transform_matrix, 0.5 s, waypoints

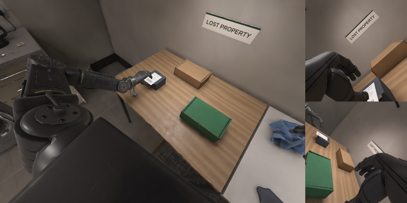R 450 -288 312, 24 29 -93, 59 71 38, 68, tips 12 -1 105, 18 80 105, 3 79 105, -11 80 102, -23 81 89. L 535 364 151, 63 -13 -77, -74 18 -64, 31, tips 13 -17 104, 18 -60 105, 3 -61 105, -11 -63 102, -23 -64 92. Base. Head 35 55. Camera 112 40 679, 47 32 -82, 57 -82 0
right matrix: -0.767 0.595 0.242 0.450 0.642 0.711 0.287 -0.288 -0.001 0.375 -0.927 0.312; gripper: 0.068; thumb: 0.012 -0.001 0.105; index: 0.018 0.080 0.105; middle: 0.003 0.079 0.105; ring: -0.011 0.080 0.102; little: -0.023 0.081 0.089
left matrix: -0.223 -0.745 0.629 0.535 -0.975 0.179 -0.134 0.364 -0.013 -0.643 -0.766 0.151; gripper: 0.031; thumb: 0.013 -0.017 0.104; index: 0.018 -0.060 0.105; middle: 0.003 -0.061 0.105; ring: -0.011 -0.063 0.102; little: -0.023 -0.064 0.092
base: 0.000 0.000 0.000
head: 0.604 0.966

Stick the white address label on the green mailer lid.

right matrix: -0.767 0.595 0.242 0.450 0.642 0.711 0.288 -0.288 -0.001 0.376 -0.927 0.312; gripper: 0.067; middle: 0.003 0.080 0.105
left matrix: -0.200 -0.563 0.802 0.542 -0.980 0.115 -0.164 0.411 0.000 -0.818 -0.575 0.092; gripper: 0.032; thumb: 0.012 -0.017 0.105; index: 0.018 -0.061 0.105; ring: -0.011 -0.062 0.102
